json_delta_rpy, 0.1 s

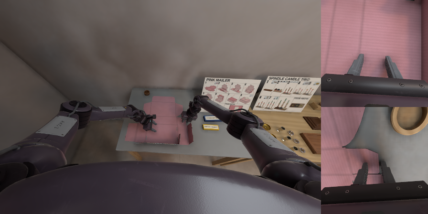R 532 -179 18, -1 12 -99, 0 -99 -12, 30. L 463 66 18, 0 -51 -86, -100 0 0, 49. Base. Camera 125 4 824, 56 3 -83, 5 -100 0

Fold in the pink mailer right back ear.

{"right": {"position": {"x": -0.4, "y": 3.7, "z": -0.5}}}
